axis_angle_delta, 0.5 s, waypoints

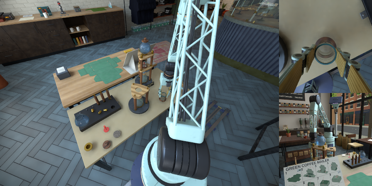R 423 -425 813, 0 0 -100, -62 -79 0, 55. Base. Camera 43 162 1581, 53 -40 -75, -60 -80 0

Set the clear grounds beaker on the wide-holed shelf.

position: 0.0 0.0 5.1; rotation: -0.71 -0.71 -0.01 0.1; gripper: 4.5
